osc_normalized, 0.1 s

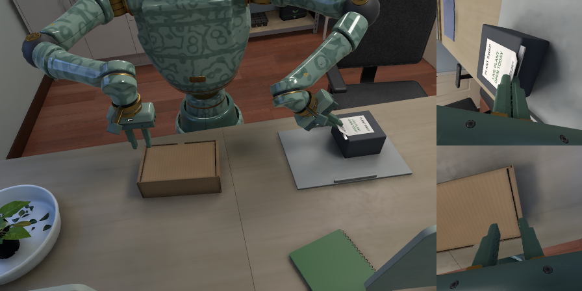R 528 -126 900, 0 0 -100, 5 -100 0, 28. L 438 427 852, -10 76 -65, 8 -64 -76, 0. Base. Camera 1153 145 1510, -70 -7 -71, -1 100 -8

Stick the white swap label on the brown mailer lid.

[0.000, 0.000, 0.000, 0.000, 0.000, 0.000, 0.49, 0.000, 0.000, 0.056, 0.000, 0.000, 0.000, 1.00, 0.000, 0.000, 0.000]
